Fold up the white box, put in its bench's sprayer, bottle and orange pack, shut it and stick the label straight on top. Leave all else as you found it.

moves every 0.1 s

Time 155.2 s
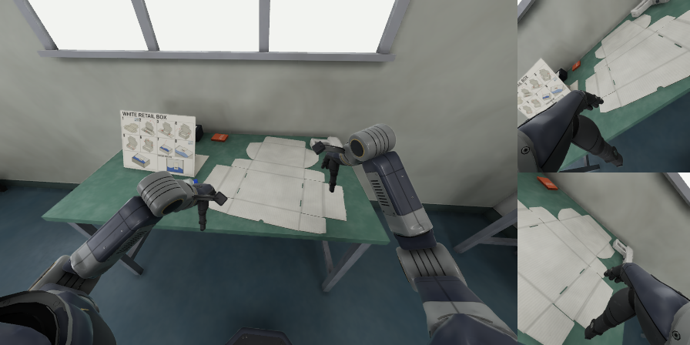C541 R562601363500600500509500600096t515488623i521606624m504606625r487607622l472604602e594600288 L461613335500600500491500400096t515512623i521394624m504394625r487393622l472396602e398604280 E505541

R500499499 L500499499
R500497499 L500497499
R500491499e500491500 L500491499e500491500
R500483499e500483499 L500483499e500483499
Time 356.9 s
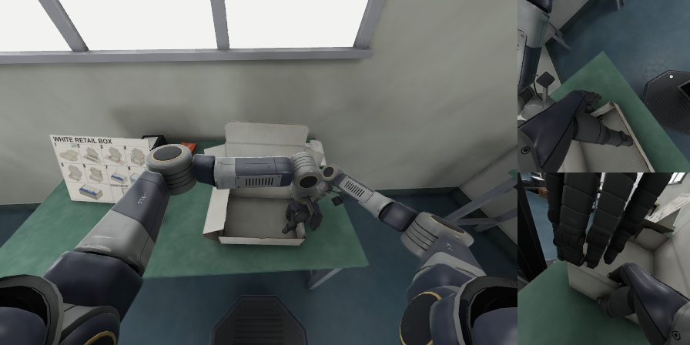C548 R541663330500594465400497492004t516539623i521558625m505557623r488558620l472558609e600597288 L531632314457590494410457495089t556484622i523378616m504382624r487387620l471396602e452571317 E500548

Lt503414453i504477479m500469483r496471481l490485487
Li502490489m500478483r497481486l492487487
Lt483475485i501497496m500492493r498490490l495493493
Lt490492497i500505504m500501500r499496495
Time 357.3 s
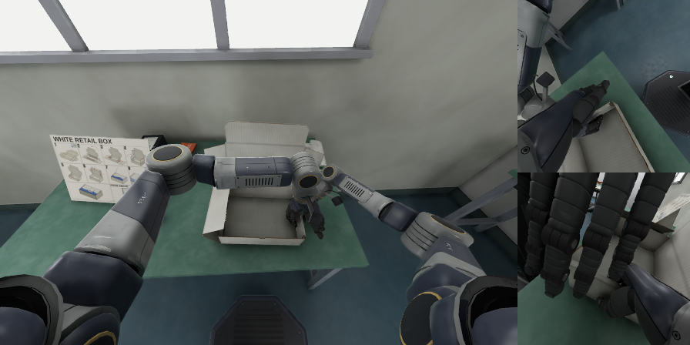C548 R541663330500594465400497492004t516539623i521558625m505557623r488558620l472558609e600597288 L531632314457590494410457495031t563401577i526360601m504349605r483358601l462381590e452571317 E500548

Lt497499500i499523512m500517511r500502501l499500499
Rt502527487m500493496 Lt502502502i497544509m501541514r502528515l502513508
Lt501502503i497548499m501551507r504549512l505533510
Lt503503502i499533491m500544495r504555501l506542503
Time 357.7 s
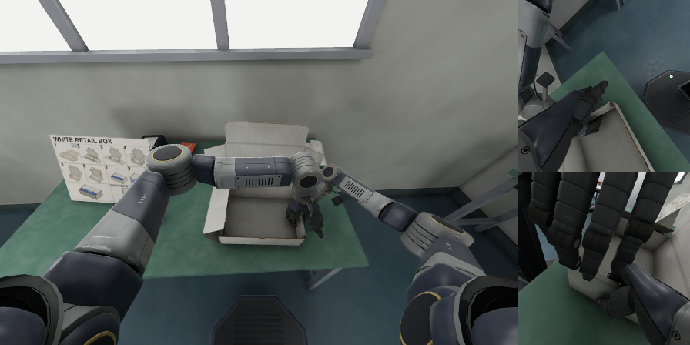C548 R541663330500594465400497492004t516539623i521558625m505557622r488558620l472558609e600597288 L531632314457590494410457496000t561401578i523405613m505391620r485385613l463396598e452571317 E500548

Lt500502502m500525492r502533494l505533495
Lt501502501i500505496m500510495r501514496
Lt502502501m500503498r500505498
Ll500503498
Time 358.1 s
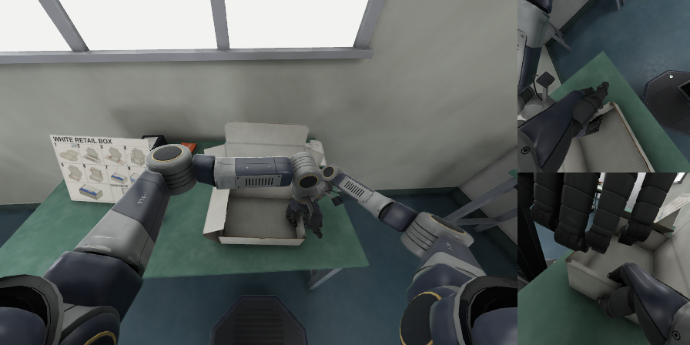C548 R541663330500594465400497492004t516539623i521558625m505557622r488558620l472558609e600597288 L531632314457590494410457495000t562403580i523419605m505415612r487420607l468429593e452571317 E500548

L498508499497500502500l500503498
L497518498494500504500
L497521498494500505500
L497519499495500504500
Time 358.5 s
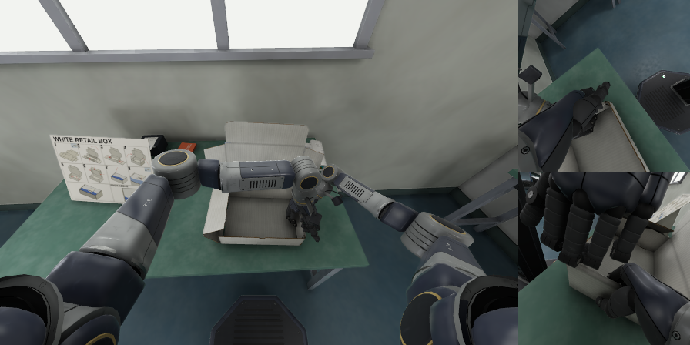C548 R541663330500594465400497491004t516539623i521558625m505557622r488558620l472558609e600597288 L530638313452587488412452499000t564404580i523419604m505416611r487421606l468432591e455574317 E500548

L498514499
L498510499499500500500e500503499
L497508499e499501500
L497506500
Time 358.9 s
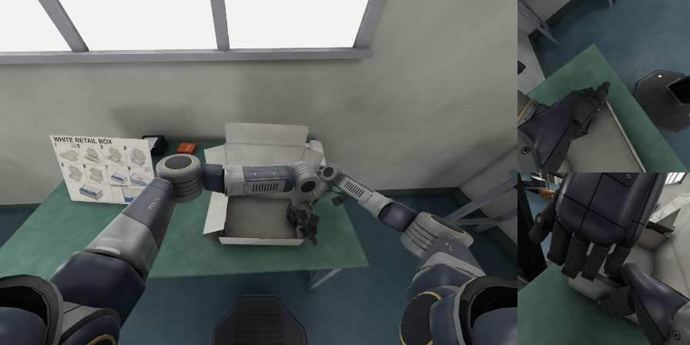C548 R541664330500594465400497491004t516539623i521558625m505557622r488558620l472558609e600597288 L530643313451586486413451500000t564404580i523419604m505417610r487421606l468432591e455577316 E500548

L496506500
L496508500
L496508499m500497502
L495507499m499496503
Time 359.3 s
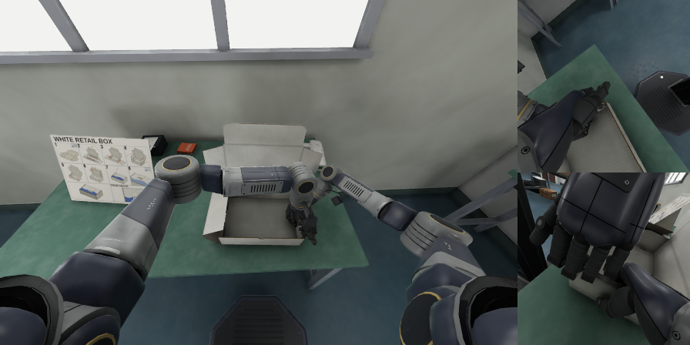C548 R541664330501594465400498491004t516539624i521558625m505557622r488558620l472557609e600597289 L530644313453587486412453500000t564404580i523419604m505420608r487421606l468432591e454577316 E500548

Lm499495504
Rt501527488m500492496 Lm499494504
Li500507497m499499502r500508496l501506497
L496501500i499513493m500501501r501514492l502510493
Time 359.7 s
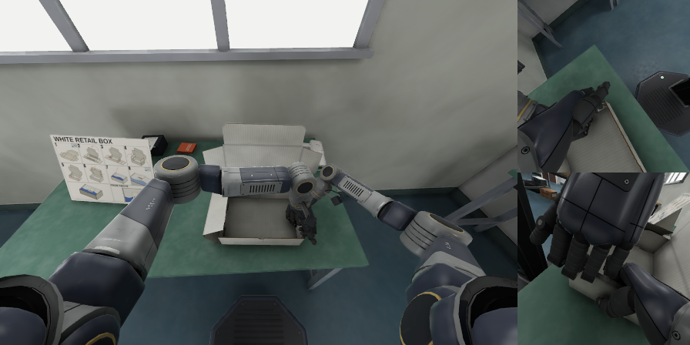C548 R541663330501594465400498491004t515539624i521557625m504557622r488558620l472557609e600597289 L530644313454588487412453500000t564404580i523421604m505420609r487423605l468433590e454577316 E500548

L496494500i499513493r501513492l501510493
L497494499i500511492m500502500r501512491l501509492
L499496499i500510491m500501500r500510490l501508492
L499498499i500508490r500509490l501506491
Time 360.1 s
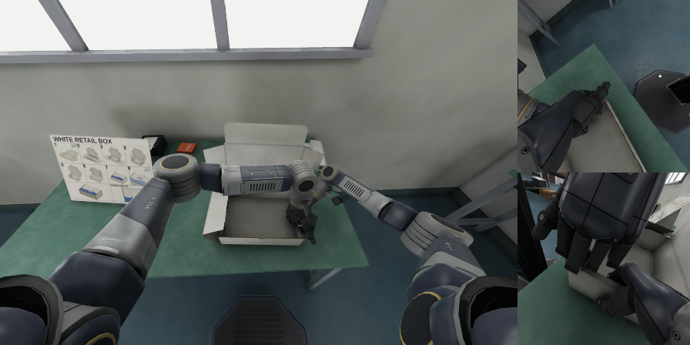C548 R541663330501594465400497491004t515539624i521557625m504557622r488558620l472558609e600597289 L529642313452586486413451500000t564404580i523438593m505421609r488441593l470446580e454576316 E500548

Li500507490r500507489l500505491
Li500506490r500506489l500504491
Li500506490r500506489l500504491
L502501499500500496500i500506489r500506488l500504491
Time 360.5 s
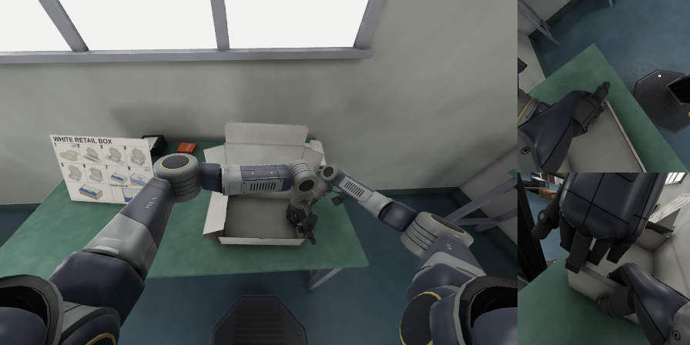C548 R541663330500594465400497491004t515539624i521557625m504557622r488558620l472558609e600597289 L529642313451586486413451500000t564404580i522446579m505420610r488449578l471452568e454576316 E500548

L504503498499500491500i500505489r500505488l500503491
L504505497499499488500i500500501m500505497r500500501l500500501
L504505497499499487500t499500500i500499500m500506496r500499500l500500501
L505505498499499487500t498499499i500500499m500506496r500500499l500499500e482512496
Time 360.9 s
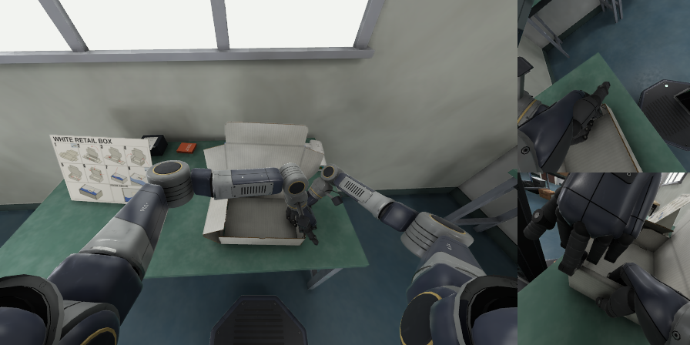C548 R541663330500594465400497492004t515539624i521557625m504557622r488558620l472558609e600597289 L531644312466593484406465500000t564404580i522449574m505425607r488453572l471454564e447582315 E500548

L505505498499499487500t498499499i500500499m500506496r500500499l500500499
L505505497499500488500t496498499i500500498m500506496r500500499
Rm501492495 L504505497499500488500t495498499i500500498m500506496r500500499l500500499
L503503498499499492500t495498499m500505496r500500498
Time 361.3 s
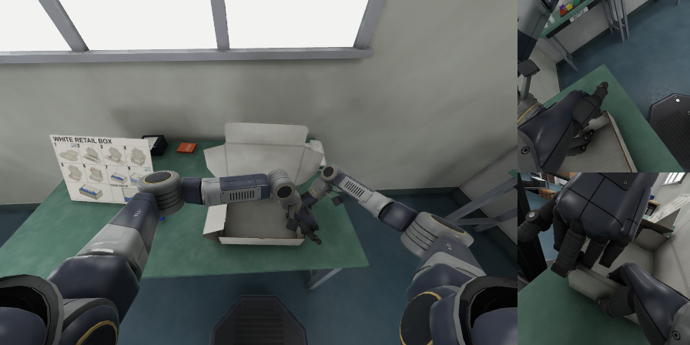C548 R541663330500594465400497492004t515539624i521557625m504557622r488558620l472558609e600597289 L534647311484597483401484500000t559402579i523449571m505432602r488453570l471454562e440588312 E500548

L501501499500500497500t496498499i500500497r500500498
Lt497499499m500503497r500500498l500500499
L499500500500500500500i500500498m500503497r500500498l500500499
Li500500498m500503497r500500498
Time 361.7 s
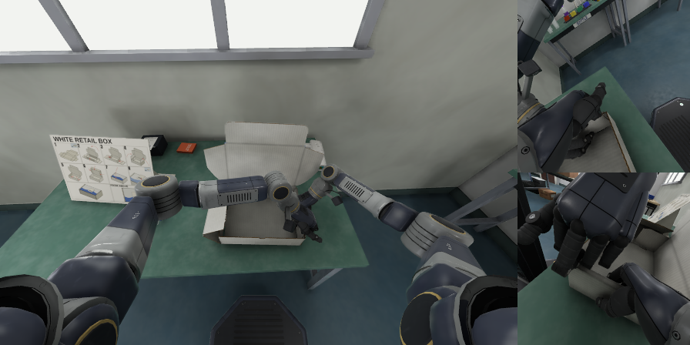C548 R541663330500594465400497492004t515539624i521557625m505557622r488558620l472558609e600597289 L535647311487598483401487500000t555400578i523450568m505436598r488453567l471454560e439589311 E500548

Li500500498m500503497r500500498l500500499
Li500500498m500503497r500500498
Li500500498m500503497r500500498l500500499
Li500500498m500503497r500500498l500500499
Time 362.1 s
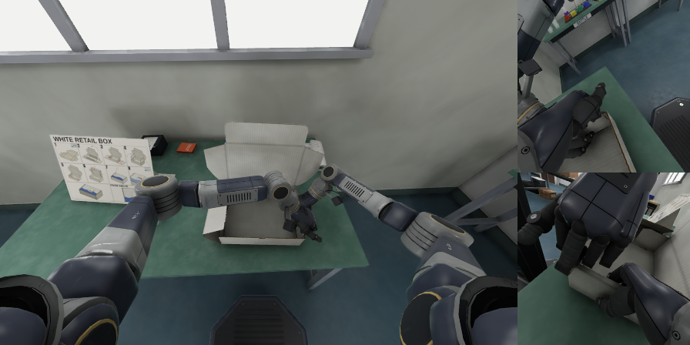C548 R541663330500594465400497492004t515539624i521557625m505557622r488558620l472558609e600597289 L535647311487598482401487500000t554400577i523449565m505440594r488453565l471454559e439589311 E500548

Li500500498m500502497r500500498
L499499499501500500500i500500498m500502497r500500498l500500499
L499498500502500501500i500500498m500502497r500500498
L498498500503501502500m500502497r500500498l500500499
